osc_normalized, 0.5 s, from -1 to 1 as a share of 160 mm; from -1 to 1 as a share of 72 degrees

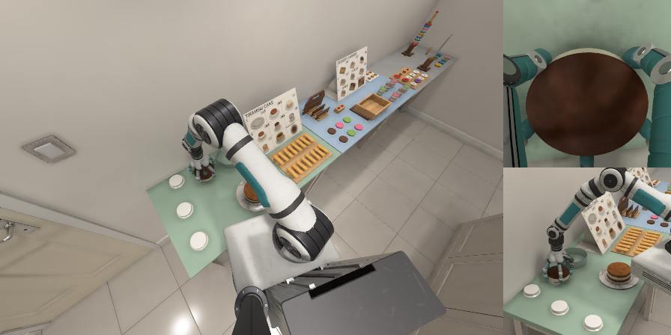R 591 270 39, 0 0 -100, 70 71 0, 119, tips 0 -68 147, 65 -21 147, 39 53 147, -40 55 147, -63 -21 147. Base. Camera 10 167 888, 51 -17 -84, -31 -95 0

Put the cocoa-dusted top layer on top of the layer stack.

[-0.265, -0.298, 0.183, -0.001, 0.001, -0.091, -0.31, 0.000, 0.000, 0.000, 0.000, 0.000, 0.000, 0.000, 0.000, 0.000, 0.000, 0.000, 0.000, 0.000, 0.000, 0.000, 0.000, 0.000, 0.000]
